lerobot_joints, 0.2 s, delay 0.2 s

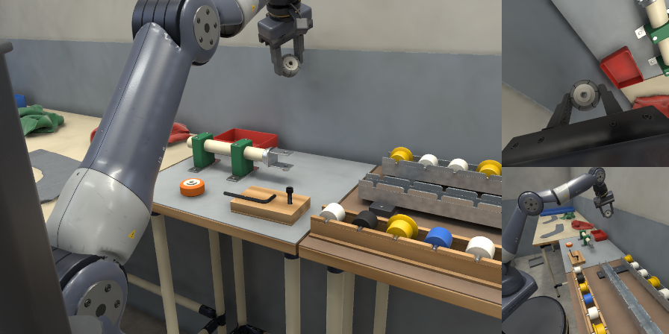R joints 39 48 22 8 84 -63, 608 -398 225, 42 -16 -89, -35 88 -33, 48. Torso joints 320. Base. Camera -385 -153 384, 92 -14 -37, -16 -99 -5
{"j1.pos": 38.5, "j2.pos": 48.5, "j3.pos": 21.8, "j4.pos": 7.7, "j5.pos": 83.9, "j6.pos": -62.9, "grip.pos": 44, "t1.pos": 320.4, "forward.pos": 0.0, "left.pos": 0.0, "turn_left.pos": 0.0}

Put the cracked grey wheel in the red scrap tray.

{"j1.pos": 30.5, "j2.pos": 45.8, "j3.pos": 35.2, "j4.pos": -4.2, "j5.pos": 69.7, "j6.pos": -102.7, "grip.pos": 35, "t1.pos": 320.4, "forward.pos": 0.0, "left.pos": 0.0, "turn_left.pos": 0.0}
